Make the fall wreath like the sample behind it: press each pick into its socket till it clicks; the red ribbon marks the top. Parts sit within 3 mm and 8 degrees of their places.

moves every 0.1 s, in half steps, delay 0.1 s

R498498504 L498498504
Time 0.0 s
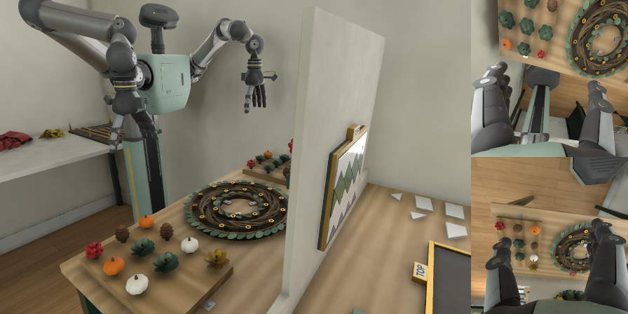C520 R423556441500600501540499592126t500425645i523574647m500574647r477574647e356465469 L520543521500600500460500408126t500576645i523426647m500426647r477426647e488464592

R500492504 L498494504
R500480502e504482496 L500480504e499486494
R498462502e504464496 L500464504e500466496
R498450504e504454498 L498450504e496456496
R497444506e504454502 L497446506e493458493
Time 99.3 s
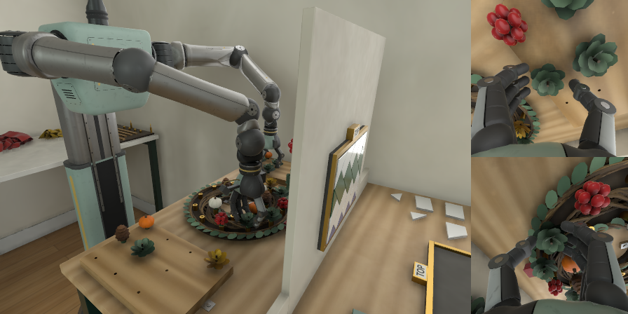C520 R510608416500600500437499578048t500470644i523527646m500535647r477527646e442504410 L537609520500600500594500533066t500542645i523459647m500459647r477459647e502495570

R498514502498500500500 Lt500489500i500511500m500510500r500511500
Lt500489500i500511500m500512500r500511500
Lt500495499i500502499m500503499r500502499
Lt500484496i500505498m500509497r500505498
Lt500474491i500509497m500516496r500510497
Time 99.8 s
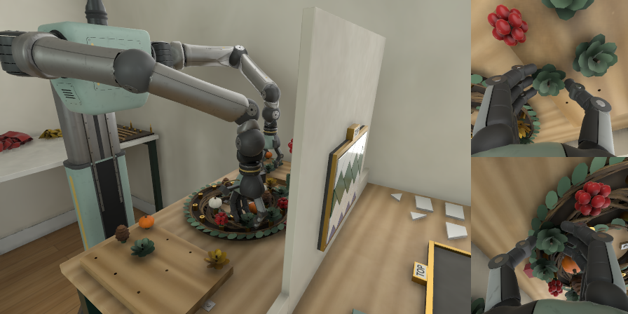C520 R510608416500600500437500578048t500470644i523527646m500535646r477527646e442505411 L537609520500600500594500533051t500534645i523471647m500465648r477471647e502495570

R498512502 Lt500472490i500511497m500519496r500512497
R498502502 Lt500471489i500514497m500525494r500516496
R498494502
R498492502 Lt500472490
hold
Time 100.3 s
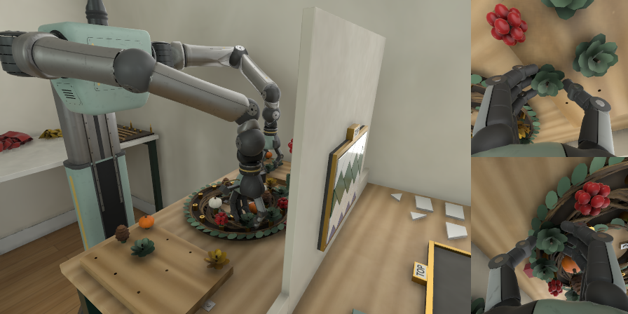C520 R510607416499600500437499577048t500470644i523527646m500535647r477528646e442504410 L537609519500600500594500533048t500530644i523473645m500464647r477473646e502495570

hold
hold
R498498502t500522493i500490498m500484497r500489498 L496476500
R498500502t500508498i500497499m500494499r500496499 L496454500
R498500502t500499500i500501500m500501500r500501500 L496434500
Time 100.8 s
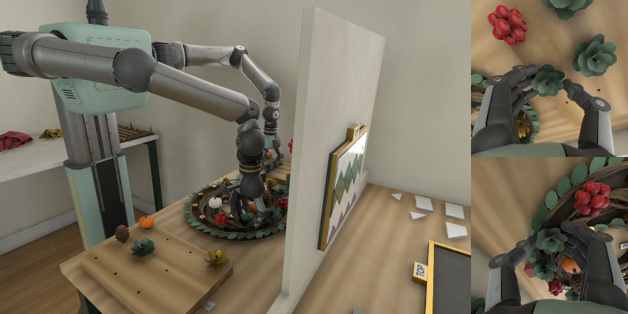C520 R510607416499600500437499578048t500470644i523527646m500535647r477528646e442504410 L537607519500600500594500533048t500530644i523474646m500464647r477473646e502494571

L494424495e495466506
Rm500501500r500501500 L484424476
R498496502t500499500i500501500r500501500 L470434459
R496474502t500497500i500503500m500503500r500503500 L456456441
R496450500t500493500i500509500m500507500r500508500 L450478428
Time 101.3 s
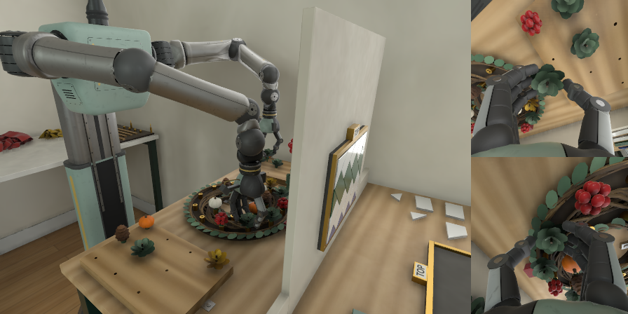C520 R510607416500600500437500578053t500467644i523529646m500538647r477530646e442504410 L534589515500600500594500533048t500530644i523474646m500464647r477473646e500486573

R489430489t500489500i500513500m500508500r500510500 L446492424
R481426476t500492501i500509501m500505500 L446498426e519492440
R468442446t500495500m500501499r500505500 L453504434e516496443
R452470420i500501500m500498500 L463508448
R448488406 L476514465
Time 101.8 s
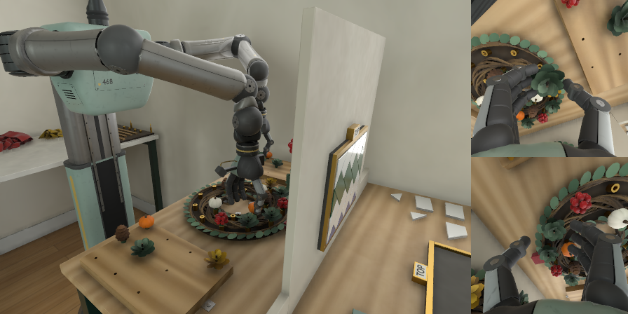C520 R507592410500600499437501577069t500458645i523541647m500544647r477539646e438492399 L522586496500600500594499533048t500530644i523474646m500464647r477473646e505484560

R446496406m500497500e457486433 L486516482
R448500408e460488445 L492510495
R449502412
R456510425 L498500502
R464520440
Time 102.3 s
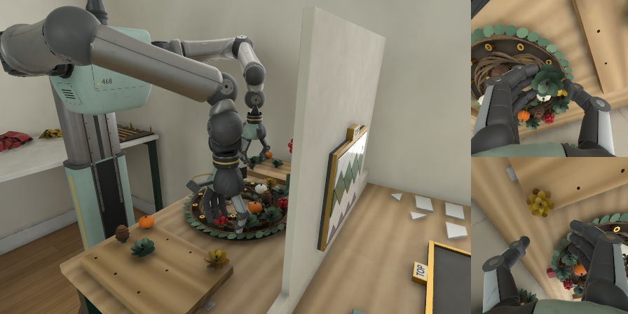C520 R494591385500600500437500577066t500457645i523541646m500541646r477540646e425488381 L518590491500600500594500533048t500530644i523474646m500464647r477473646e506486556

R478528465
R490526485
R494516495
hold
hold
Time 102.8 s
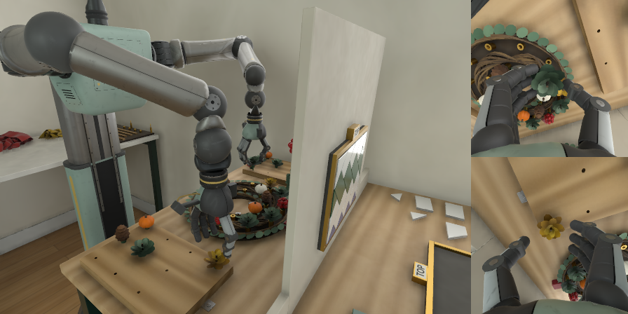C520 R489597376500600500437500577066t500457645i523541646m500541646r477540646e421491376 L519590491500600500594500533048t500530644i523474646m500464647r477473646e506486556

hold
hold
hold
R500498502
hold
hold
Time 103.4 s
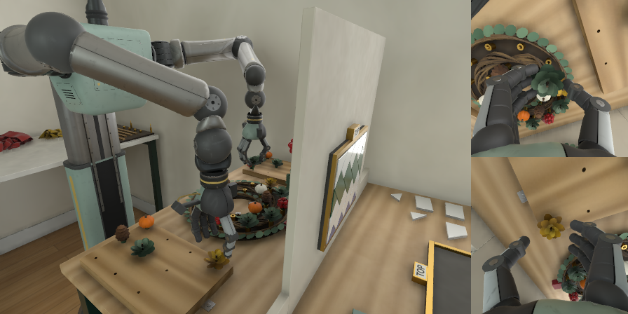C520 R490597376500600500437500577066t500457645i523541646m500541646r477540646e421491376 L518590491500600500594500533048t500530644i523474646m500464647r477473646e506486556

hold
R496518500 L496532500
R496540500 L498564500
R498548500 L500564502
R498540500 L498546500
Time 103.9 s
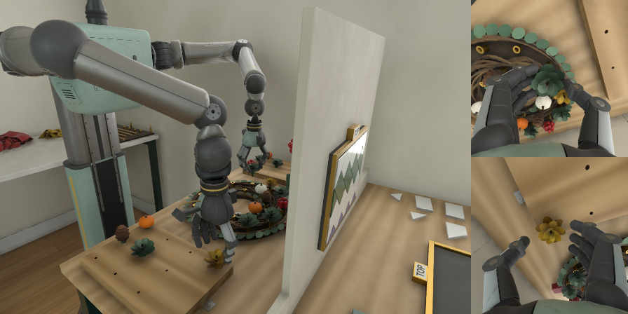C520 R489603376500600500437500577066t500457645i523541646m500541646r477540646e422494377 L518599491500600500594500533048t500530644i523474646m500464647r477473646e507490554

R498528502 L496532500
R496514502 L496522502
R496504500
R496500500
L498498500
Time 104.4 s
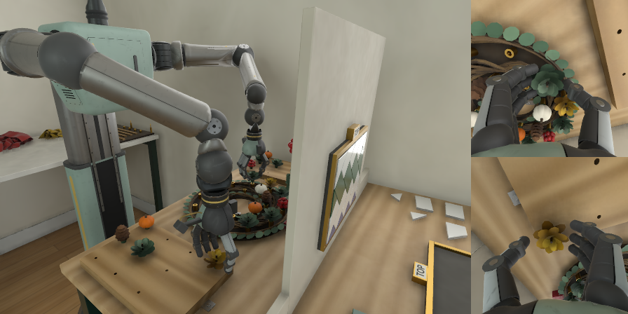C520 R490608376500600500437500577066t500457645i523541646m500541646r477540646e423499379 L518605491500600500594500533048t500530644i523474646m500464647r477473646e507494552

hold
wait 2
L498514500
Rt500502500i500498500m500498500r500498500 L498528500
Rt500505500i500495500m500495500r500495500 L498522500
R498500500t500509500i500491500m500491500r500491500 Lt500471489m500522496r500513497
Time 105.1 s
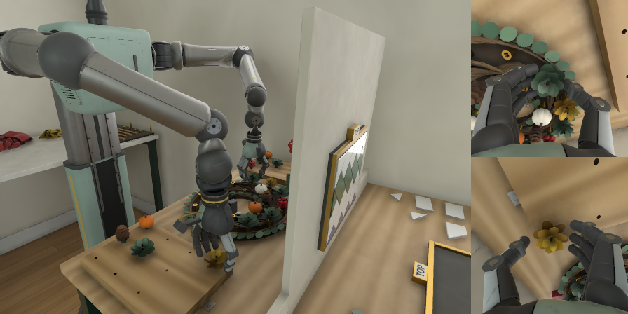C520 R489608376500600500437500577065t500458645i523540646m500540646r477540646e423499379 L518608491500600500594500533048t500530644i523474645m500464646r477473646e507496552

Rt500511500i500489500m500489500r500489500 L498512500
Rt500512500i500489500m500489500r500489500
Rt500505499i500498500m500498500r500499500
Rt500515496i500495499m500491498r500496499
Rt500526491i500491497m500484496r500491497
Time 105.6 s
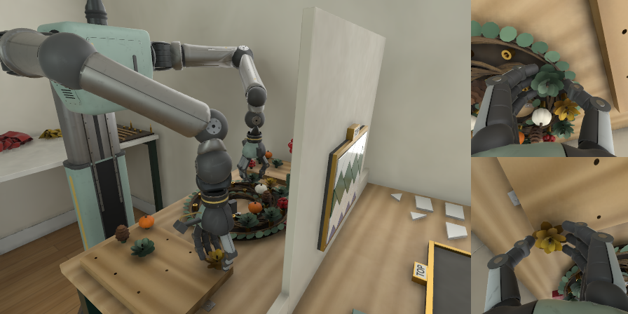C520 R489608376500600500437500578051t500466645i523529646m500535647r477529646e424499379 L519608491500600500594500533048t500530644i523474645m500464646r477473646e507496552

Rt500527491i500489497m500480496r500488497 L496510500
Rt500529490i500486496m500475494r500484496 L496502500
L496492500
L496492500
Ri500487497m500475494
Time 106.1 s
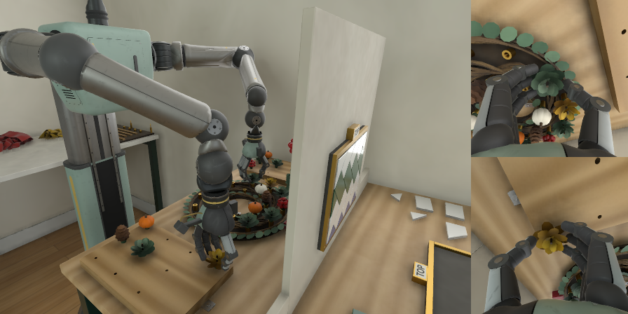C520 R490608376500600500437500577048t500470644i523527646m500535647r477527646e424499379 L519608491500600500594500533048t500530644i523474646m500464647r477473646e507496552

hold
hold
hold
R496474500 L498496498t500477493i500510498m500517497r500510498
R496450502 L498498498t500492498i500503499m500506499r500504499
R494428503 Lt500501500i500499500m500500501r500499500
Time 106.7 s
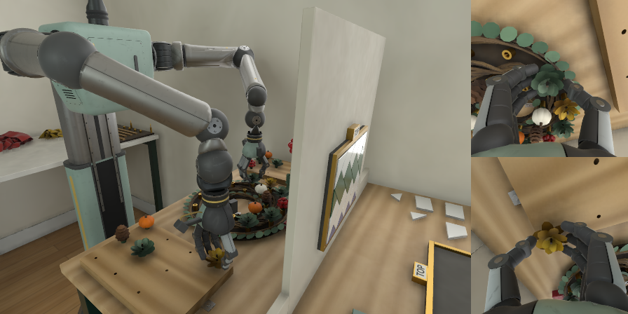C520 R490606376500600500437500577048t500470644i523527646m500535647r477527646e423498378 L519608491500600500594500533048t500530644i523473646m500464647r477473646e507496552

R493418511 Lm500499500
R486420537 Lt500500499i500499500r500499500
R477440566502500500500e487458493 L498494500t500500499i500499500m500499500r500499500e503492490
R471464585e492470497 L498474500t500502500i500497500m500497500r500497500
R465484597 L498450502t500507500i500490500m500493499r500490500
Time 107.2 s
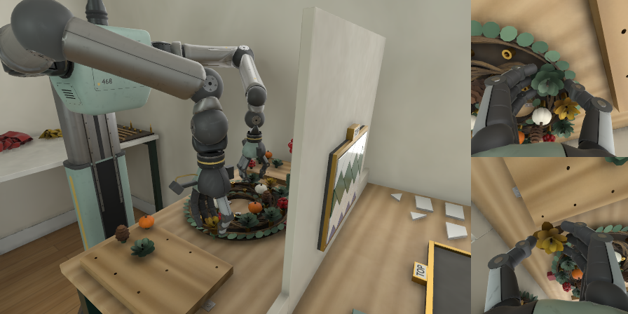C520 R487587384501600500437501578048t500470644i523527646m500535647r477527646e418485374 L519608491500600500594500533053t500533644i523471646m500462647r477471646e507495552

R465496601 L498430514t500510501i500486500m500492499r500488500
R465500599 L502424532500502500500t500508501i500490501m500495500
R465500601 L511442562500506500500m500499500r500495500
R467498599 L518472593502510500500i500499500m500502500
R467500601 L520490609502512500500m500503500
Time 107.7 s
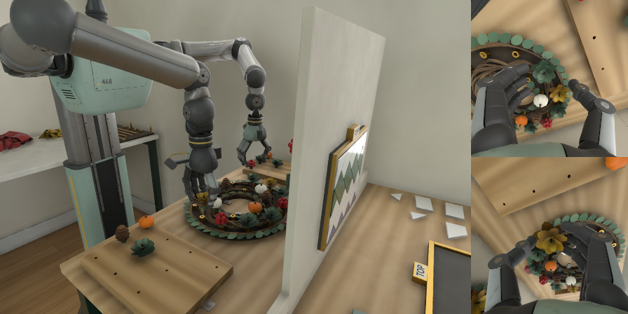C520 R478586410501600500437501578048t500470644i523527646m500535647r477527646e419484375 L520592498501600500595500531069t500542645i523459647m500455647r477459646e504487562

R467500601 L522496609500512500500m500503500e465500581
R465500599 L521498607500512500500m500503500
R466498595e535492544 L521496605500512500500
R469504581e533480546 L521498607502514500500
R477508564e529490543 L519502603502514498500
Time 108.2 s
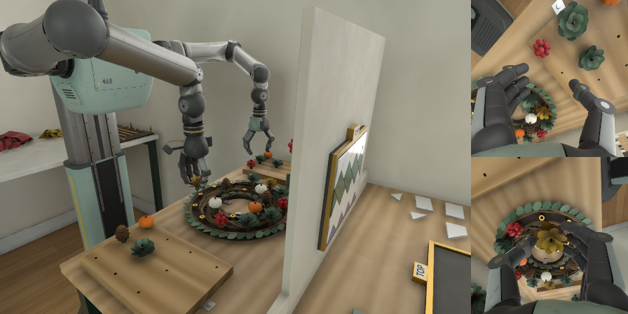C520 R469586437500600500437501578048t500470644i523527646m500535647r477527646e427485384 L526591527500600499598500520066t500542645i523459646m500458647r477459646e494488586

R483514542502500502500 L517510586500512498500
R489516523 L511520564502512500500
R493512507 L506526537502510500500
L502526514502506498500
L500516504
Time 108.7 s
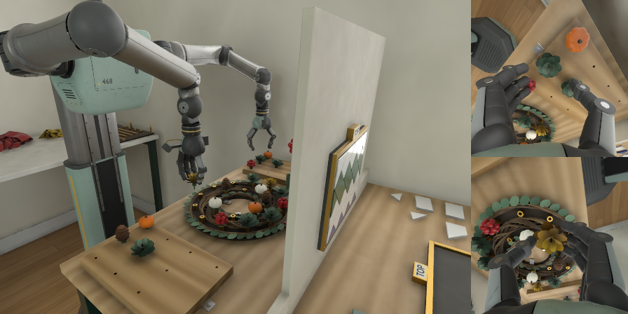C520 R466589448500600500437500578048t500470644i523527646m500535647r477527646e432485390 L530595548499600500600501509066t500542645i523459646m500459647r477459646e485492596

hold
hold
hold
R498532498e504502502 L496518500e505514494
R498564498e511542509 L496540498e509522491
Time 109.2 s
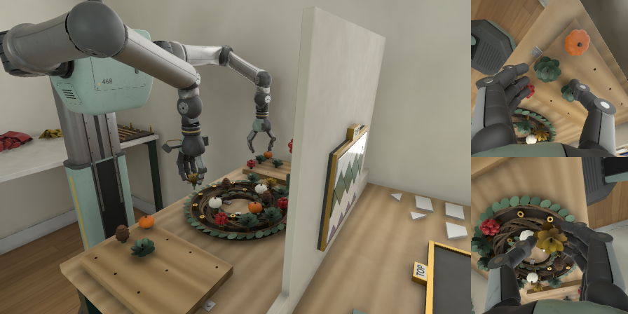C520 R466589448500600500437500577048t500470644i523527646m500535647r477527646e432485390 L530597548500600501600500508066t500542645i523459646m500459647r477459646e486493596

R498566500 L496546500
R498550500500500498500 L498540498498502500500
R498534498 L498528500
R496522500 L496514500500500500500
R496508500 L496504500
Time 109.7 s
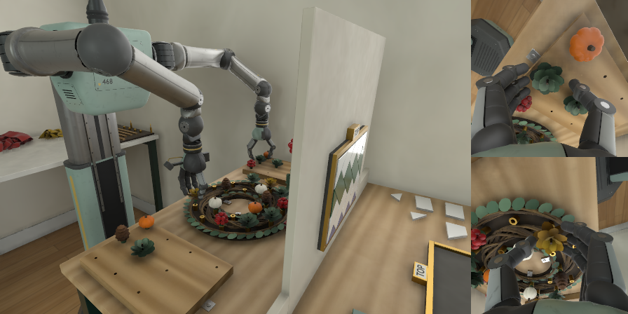C520 R466604447500600500437500577048t500470644i523527646m500535647r477527646e434494392 L530608548500600500600500507066t500542645i523459646m500459647r477459646e487497594

hold
R498500500
hold
R498502500t500528491m500474493r500486497
R498514500
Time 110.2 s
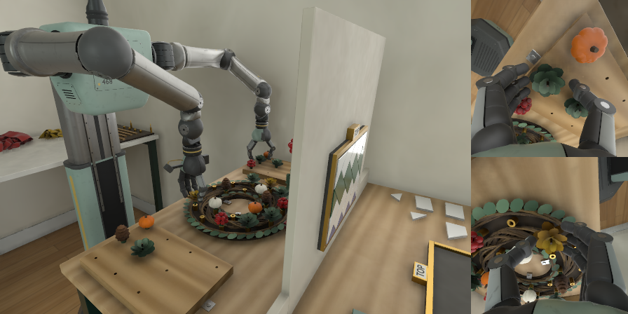C520 R466605447500600500437500577048t500470644i523527646m500535647r477527646e434495392 L530609548500600500600500507066t500542645i523459646m500459647r477459646e488497594

R498526500
R498522500
Rt500529490m500479496 Lt500498500i500502500m500502500r500502500
Lt500495500i500505500m500505500r500505500
Lt500491500i500509500m500508500r500509500
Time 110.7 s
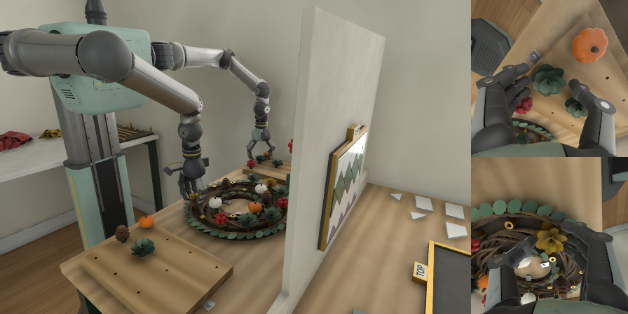C520 R466607448501600500437500577048t500469644i523527646m500535647r477527646e434497392 L530609548500600500600500507064t500542645i523460646m500460647r477460646e488497594

Lt500489500i500511500m500511500r500511500
Lt500489500i500512500m500512500r500511500
Lt500493499i500503500m500503500r500503500
Lt500482495i500505499m500510498r500505499
Lt500472490i500510497m500517496r500510497
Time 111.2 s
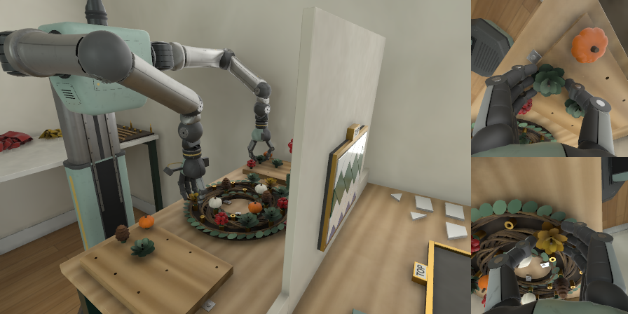C520 R466608448500600500437500577048t500470644i523527646m500535647r477527646e434497392 L530609548500600500600500507050t500533645i523471646m500465647r477471646e488497594

R500512500 Lt500473490i500511497m500519495
R500502500 Lt500471490i500516496m500526494r500515497
R500494500 Lt500472490
R500492500
hold
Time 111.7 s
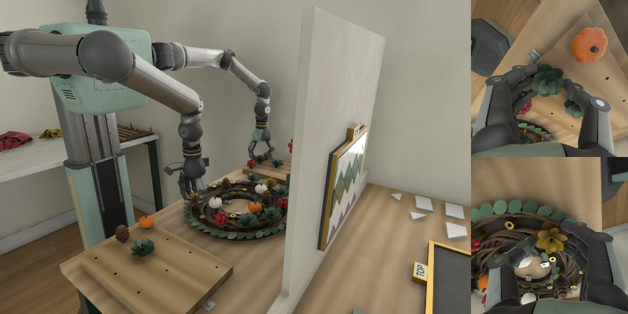C520 R466607447500600500437500577048t500470644i523527646m500536647r477528646e434497392 L530609548500600500600500507048t500530644i523473646m500465647r477473646e488497594

hold
hold
Lt500473491i500513497m500524494r500512497
R500496502t500514496i500493498m500489498r500493498 L498484500
R500498502t500500499i500499500m500499500r500499500 L498460500
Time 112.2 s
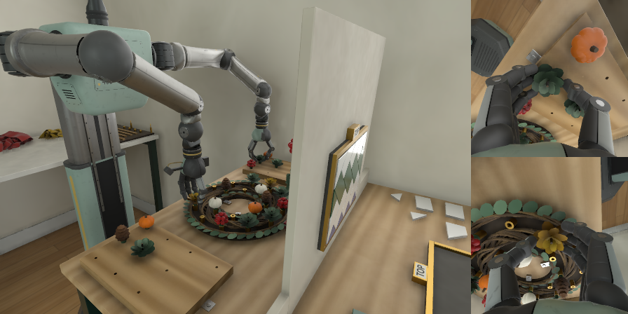C520 R466607447500600500437500577048t500470644i523527646m500536647r477528646e434497392 L530608548500600500600500507048t500530644i523473646m500465647r477473646e488497594

R500500500t500499500i500501500m500501500r500501500 L496436498
R500500500 L492416495
Rt500500501i500501500m500501500r500501500 L480416478
R500498500t500499500i500501500m500501500r500501500 L459428449
R498486500t500496500i500505500m500505500r500505500 L442454427
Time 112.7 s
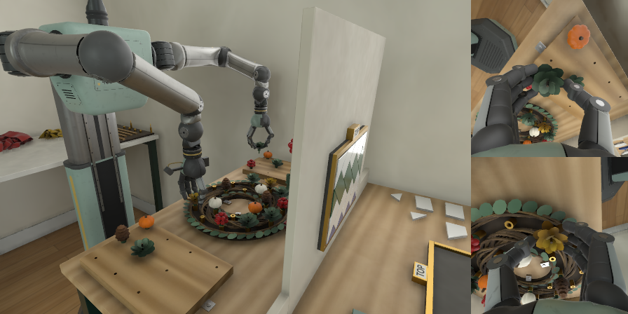C520 R466607448500600500437500577053t500467644i523530646m500538647r477530647e434497392 L527590545500600500600500507048t500530644i523473646m500465647r477473646e484494598

R498464500t500490500i500512500m500508500r500510500 L433478416e528484467
R494444495i500513500r500510500 L429494414e535484460
R489428491i500508500m500503499 L427498412e540490448
R471434473500496500500t500504500i500495500m500495499r500496500 L427498412e543492442
R452456446500490500500i500495500m500491499r500495500e459460449 L427498414e544488430
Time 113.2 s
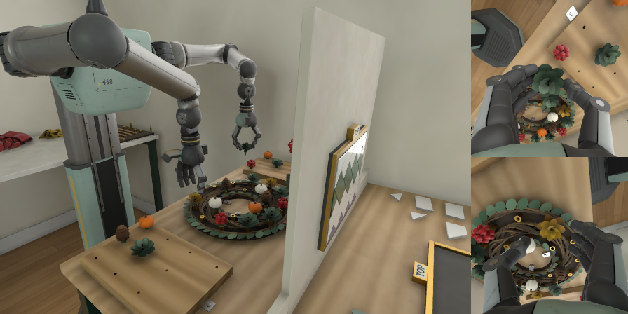C520 R465594446501600500436500577068t500459644i523542646m500544647r477539647e432490390 L510586522500600500600500507048t500530644i523473646m500465647r477473646e491491589

R435478429500484500500i500495500m500490500r500495500 L427498412e545492420
R432492424500482500500i500496500m500495500 L429498412e544490414
R430500424500482502500t500501500i500499500m500500501 L429500414
R432498424500482502500t500505500i500497500m500499500r500497500 L427498412e536486391
R432500426500482500500t500501501i500499500r500499500 L434502422e526478390
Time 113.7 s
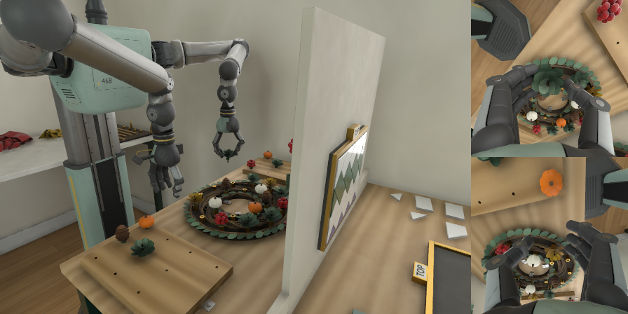C520 R448590427500600500425500567055t500464644i523535647m500536647r477534647e417483373 L491586498501600501600499507048t500530644i523473646m500465647r477473646e503488567

R430500426500482500500t500502500i500498500r500498500 L447504436e518486411
R430500424498482500500t500499500i500499500m500498500r500501500 L459512453e511504433
R432500426498482500500t500499500 L473518471e508512461
R441506435500484500500r500501500 L487516489e504510480
R449516448500484502500e419532467 L496508498
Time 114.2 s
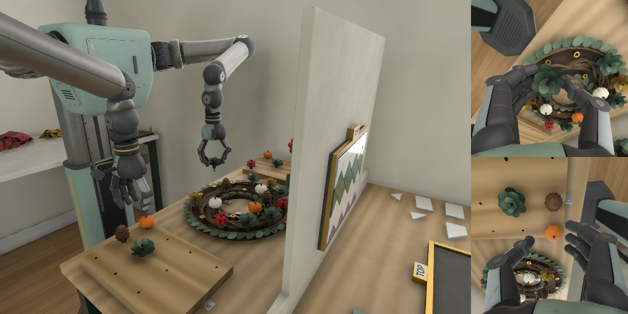C520 R430591406501600500415501553051t500465645i523534647m500534647r477533647e392482358 L480589484501600500600499507048t500530644i523473646m500465647r477473646e508486545

R466524464498484502500 L500502502498500502500
R482528480498488500500 L500500502
R495520493498492500500 L500500502500500500500
L500498502
R500500502500500500500
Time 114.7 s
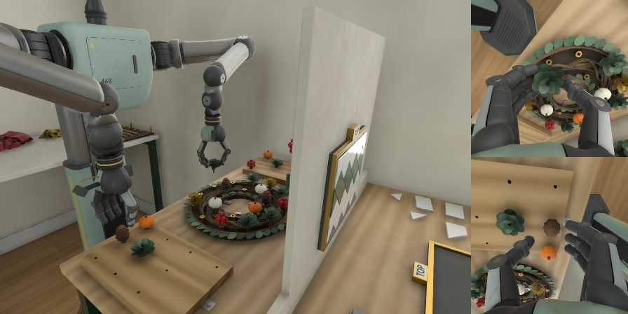C520 R424597399500600500410500543051t500465645i523534647m500534647r477534647e380488353 L480590484500600500600500507048t500530644i523473646m500465647r477473646e508487544

hold
R498498502
hold
hold
L500500504
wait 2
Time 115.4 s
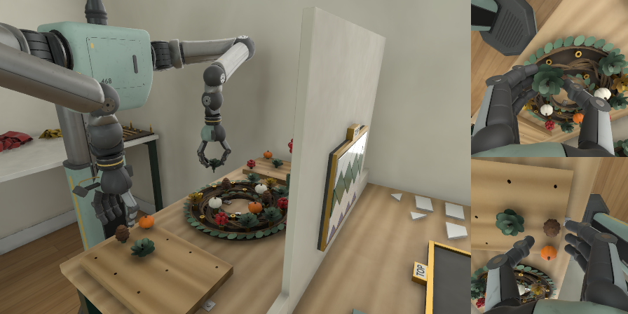C520 R424597399500600500410500544051t500465645i523534647m500534647r477534647e380488353 L480590484500600500600500507048t500530644i523473646m500465647r477473646e508487544

hold
R500518502 L500534502
R500536502 L500566502t500474491i500512497m500524493r500512496
R500540502 L500566502
R500534500 L500548502
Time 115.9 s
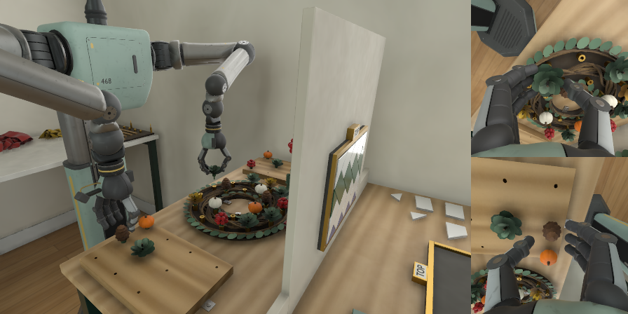C520 R424602399500600500410500544051t500465645i523534647m500534647r477534647e381490353 L480599485500600500600500507048t500530644i523473646m500465647r477474646e508492543

R498524502 L500532502
R496514502e498518498 L498520502
R498506502 L498510502
hold
R500498502
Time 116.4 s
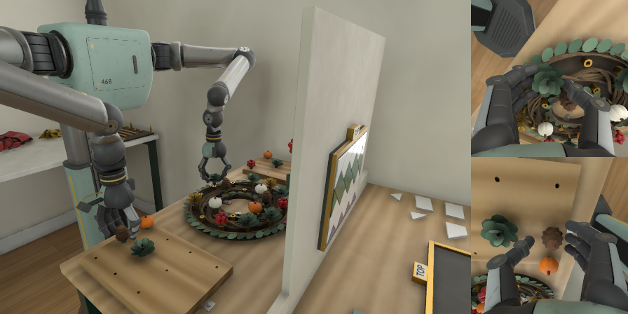C520 R424607399500600500410500544051t500465645i523534647m500534647r477534647e381495353 L481606485500600500600500507048t500530644i523473646m500465647r477474646e508498542

hold
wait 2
L498516502
Rt500502500i500498500m500498500r500498500 L500530502e499516490
Rt500505500i500495500m500495500r500495500 L500522502e501506492
Rt500508500i500491500m500491500r500491500 Lt500471489i500513497m500521496r500512497e500504496
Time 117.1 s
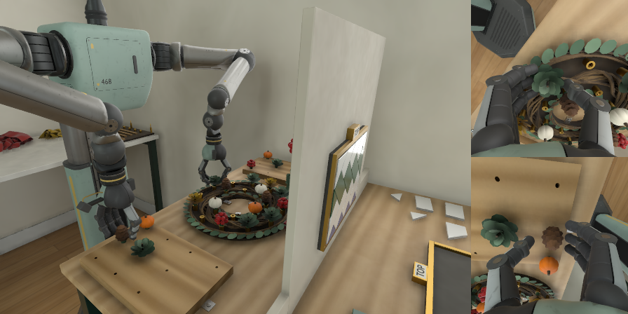C520 R424607399500600500410500544050t500465645i523533647m500533647r477533647e381495353 L480608485500600500600500507048t500530644i523473646m500465646r477474645e508499541

Rt500511500i500489500m500489500r500489500
Rt500512500i500488500m500488500r500488500
Rt500503500i500499500m500499500r500499500
Rt500510497i500496499m500494498r500496499
Rt500520491i500492496m500487495r500492496
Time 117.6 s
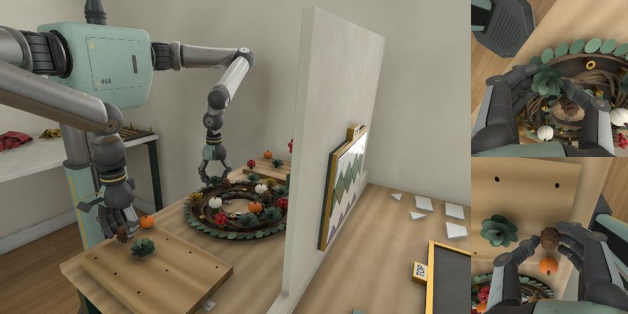C520 R424607399500600500410500544032t500475645i523521647m500525648r477521647e382495353 L481608485500600500600500507048t500530644i523473646m500465646r477473645e508499541

Rt500527487i500487495m500482494r500487495 L500510502
Rt500524489m500480493 L500502502
Rt500522490i500491497m500471490r500490497 L500494502
Rt500521491i500493499m500470490r500490497 L500492502
hold
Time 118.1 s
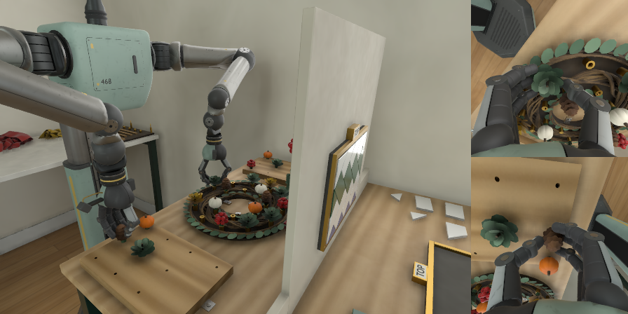C520 R424607399500600500410500544029t500482642i523512643m500529647r477514644e382495353 L481608485500600500600500507048t500530644i523473646m500464647r477473645e508498541

Ri500495499
hold
hold
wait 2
R500500504
hold
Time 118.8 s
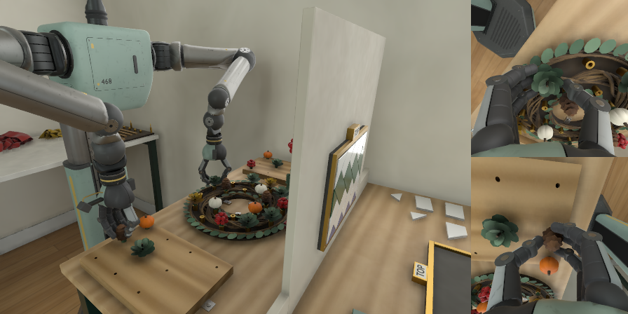C520 R424607399500600500410500544029t500482643i523511644m500528647r477512644e381495353 L481608485500600500600500507048t500530644i523472646m500464647r477473646e508498541

hold
hold
R498474502 L498496502t500485496i500507498m500512498r500507498
R500446502 L498500502t500499500i500501500m500501500r500501500
R504422504 Lt500501500i500499500m500499500r500499500
R513414509
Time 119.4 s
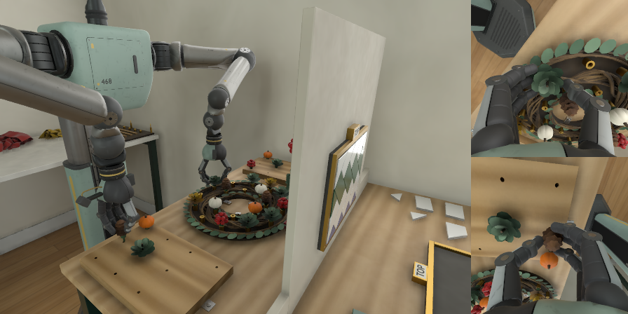C520 R424601399500600500410500544029t500482643i523511644m500528647r477512644e380492353 L481608485500600500600500507049t500531644i523472646m500464647r477472646e508498541

R542424521t500521491i500495497m500470489r500494498 L500500502t500500499i500499500m500499500r500499500
R573442530e572460526 L500496502i500499500m500499500r500499500
R594468540e595472536 L500478502t500504500i500494500m500495500r500494500
R600488543e598488543 L500456504t500510501i500487500m500492500r500488501
R602496545 L503434508t500510501i500486500r500488501
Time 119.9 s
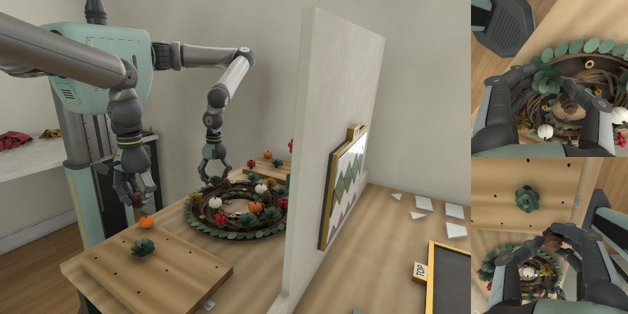C520 R439584405500600500410500544029t500481643i523511643m500528647r477512644e392482358 L481606485500600500600500507054t500533644i523469646m500461647r477470646e508497542

R600498545 L510424517t500501500i500498500m500502499r500499500
R600500543 L528440539500496500500t500497500i500504500m500506500
R600498543 L547466564500490500500i500506500m500507500
R600498543 L558486577500488500500m500505500r500502500e478490594
R602498543 L562494577500490500500i500502500m500504500e474492592
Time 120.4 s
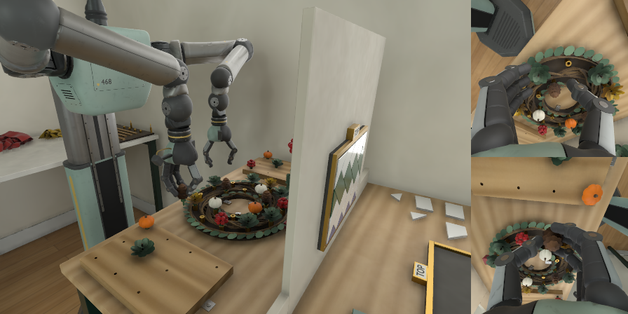C520 R466584417500600500410499544029t500481643i523511643m500528647r477512644e416482373 L487591493500600500599500511059t500538645i523463646m500461647r477464646e506489556

R600498541 L562498577502490500500
R594500538 L560500577502490500500
R581504533 L560498575500490498500
R563506527 L558498575500490498500
R542512517 L558498575502488498500
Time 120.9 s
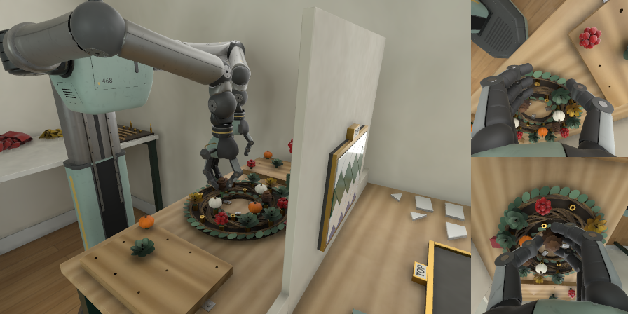C520 R493585429499600500410499544029t500481643i523511643m500528647r477512644e434485393 L504591514500600500598500520055t500537645i523465647m500464647r477465646e497489580

R521516508 L557502571502488498500
R508510501 L546512557500490500500
Rt500520492i500495498m500470488 L533522544500490500500
R496500498 L521526526500492498500
L509524513500494498500
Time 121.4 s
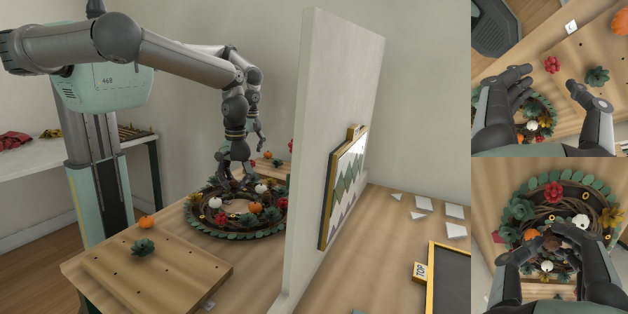C520 R500588431500600500410500544029t500481643i523511643m500527647r477512644e438488400 L518594531499600500595501530054t500537645i523465647m500464647r477465646e490492592

R496498500 L500514504
hold
hold
hold
hold
hold
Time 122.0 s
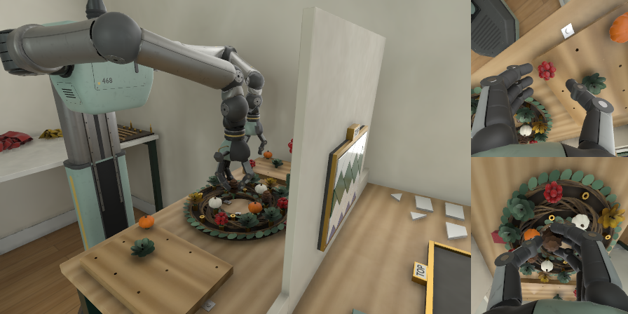C520 R500588431500600500410500544029t500481643i523510643m500527647r477512644e438488400 L519597533500600500594500533054t500537645i523465647m500464647r477465646e489493592

R496498496 L496496496
R494498495
hold
hold
hold
R498532500 L496518500
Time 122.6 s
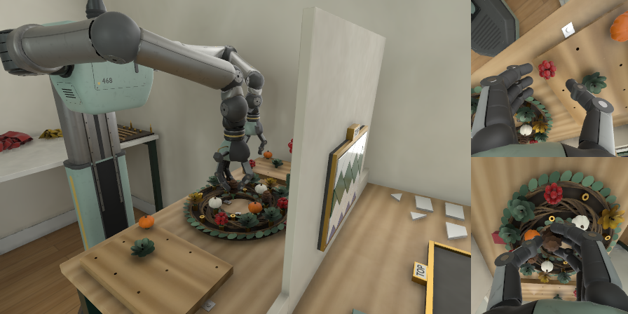C520 R499588431500600500410500544029t500481643i523510643m500527647r477512644e438488399 L519597533500600500594500533054t500537645i523465647m500464647r477465646e490493592

R496566500 L496538500
R496568500 L498544500
R498548500 L500538498
R496534500 L498526500
R496520500 L496514500
